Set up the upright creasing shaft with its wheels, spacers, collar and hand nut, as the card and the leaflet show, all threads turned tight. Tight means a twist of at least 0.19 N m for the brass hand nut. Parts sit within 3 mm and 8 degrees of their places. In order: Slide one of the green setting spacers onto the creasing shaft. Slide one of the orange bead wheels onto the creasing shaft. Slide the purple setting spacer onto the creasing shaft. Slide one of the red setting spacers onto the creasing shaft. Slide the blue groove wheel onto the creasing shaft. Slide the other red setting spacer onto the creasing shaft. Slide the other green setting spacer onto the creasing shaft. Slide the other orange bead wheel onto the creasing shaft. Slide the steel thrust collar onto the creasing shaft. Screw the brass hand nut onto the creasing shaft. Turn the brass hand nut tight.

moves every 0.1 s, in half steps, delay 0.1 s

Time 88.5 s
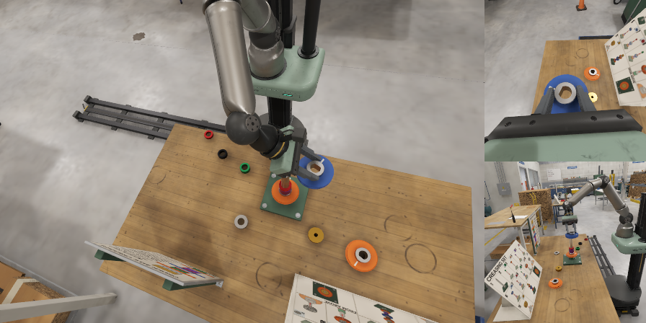C563 R522638312571569489484500401043e474565401

R445494512500466498500
R447496512500468500500
R455500511500472500500
R467502508500478498500
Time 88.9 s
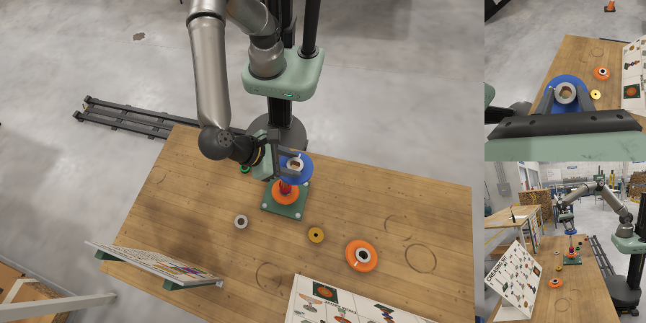C563 R509638315571569510513501401043e468571396

R484500503500488498500
hold
R502498500
hold
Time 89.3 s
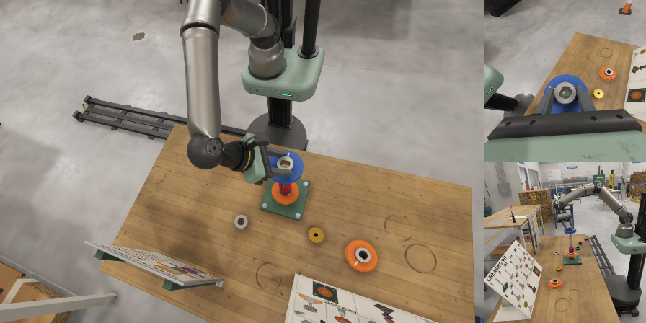C563 R506638316571569514518501402043e467572395

R500502500
R500520500500498500500
R498538500500496500500
R498540500
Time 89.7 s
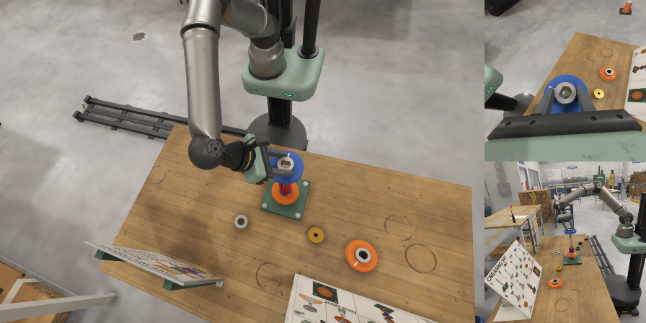C563 R506641316571569514519501402043e466574393

R500534500
R500532500
R500534500
R500546502
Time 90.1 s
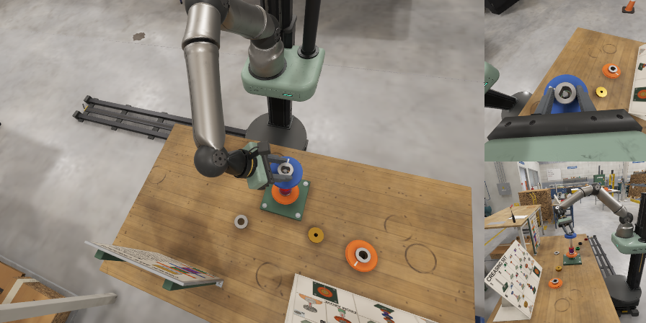C563 R506649316571569515520501402043e465576391

R500564500
R500574500
R500572500
R500556500
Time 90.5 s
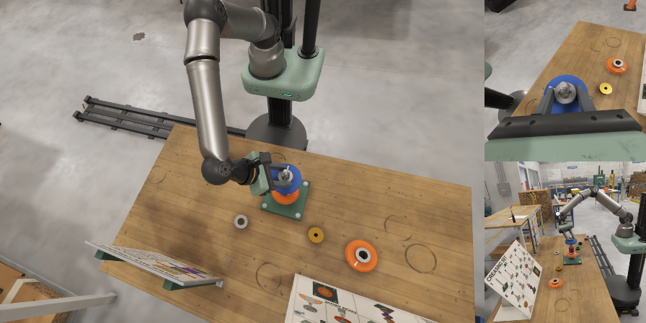C563 R506664316571569515520501402043e462582386

R500540500
R500520500
R500510500500500500516
hold
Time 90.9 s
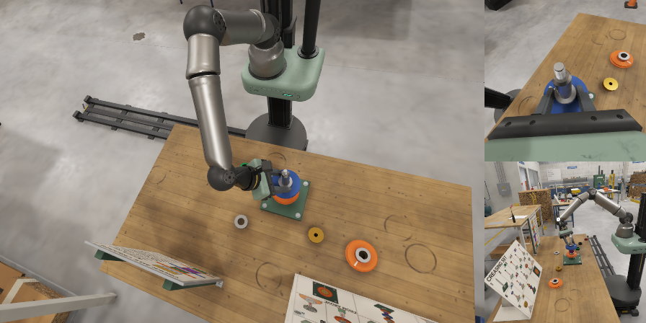C563 R506672316571569515520501402048e461585385

R500500500
hold
R500498500
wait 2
R474488496500500500504
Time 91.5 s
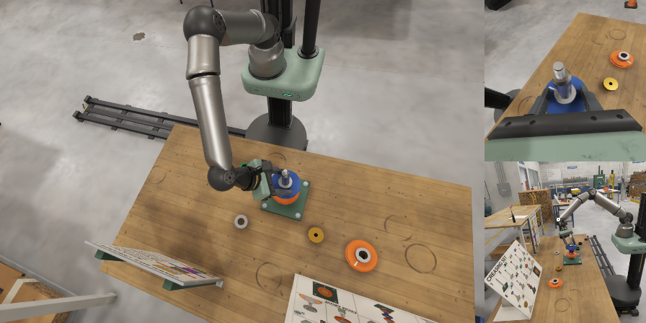C563 R506672316571569515520501402059e461585385

R448480494500502500500
R431482507500508500500
R428490525500516500500
R430504547500526500500e476460554
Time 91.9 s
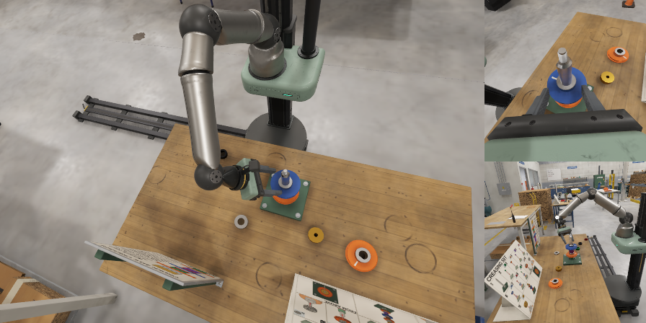C563 R495668317571569512516501401063e456583390

R437518561500532502500
R441522568500534502500
R441524570500534502500
R441524570500534502500
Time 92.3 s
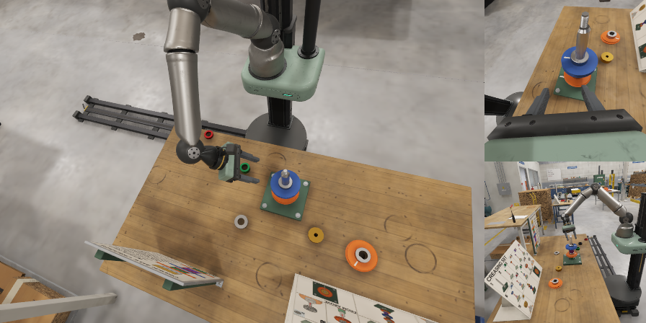C563 R481672330571570494491500400063e451573404

R443522570500534502500
R441524568502534502500
R441524568502534502500
R441524570500534500500
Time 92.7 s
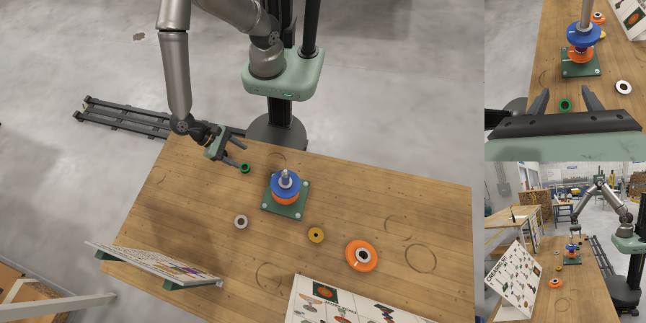C563 R467678346566571475464500407063e448567418

R438524572500532500500
R439524570502532502500
R441522570502534502500
R438524572502534502500
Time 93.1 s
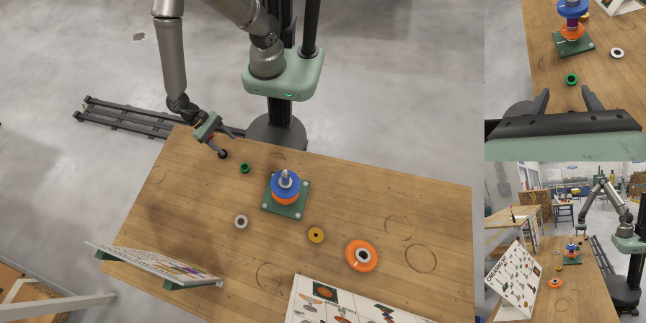C563 R452684363555571457439500421063e444565430

R436526571502534502500e489498541
R438524572502534500500
R438524572502534500500
R439524570502534502500
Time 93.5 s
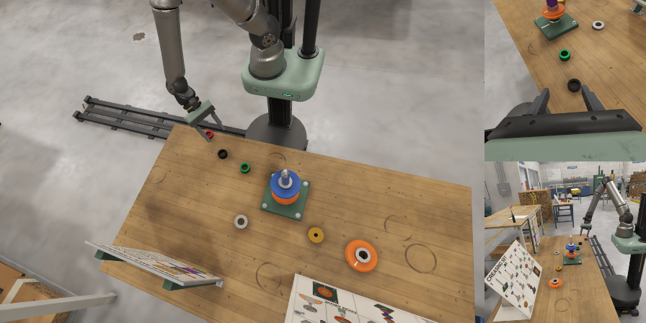C563 R440688378543572446422500438063e441565440

R441522568502532502500
R449520558502528500500
R462516545500520500500
R480508523500510500500
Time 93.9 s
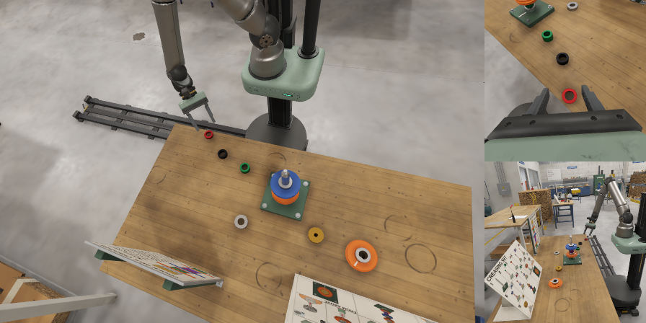C563 R427693392530573438410501457063e437567448

hold
hold
hold
R505518488
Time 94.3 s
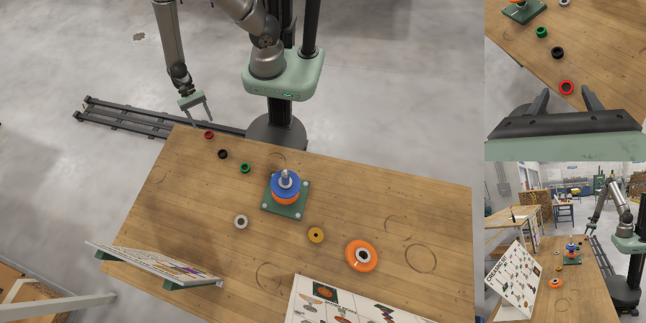C563 R426694393528573438409500460063e437567448

R510538477
R510546473
R510544477
R507536483
